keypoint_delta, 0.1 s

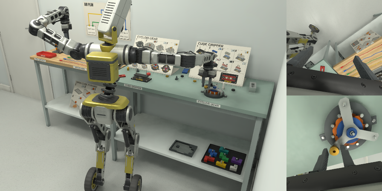R 434 712 1644, 0 100 0, 82 0 -57, 33. L -578 461 1951, 0 100 0, -18 0 98, 110. Base. Camera 778, 0 43 90, 100 0 0

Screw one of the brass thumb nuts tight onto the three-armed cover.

R500500500491500474509500526 L500500500 B500500500
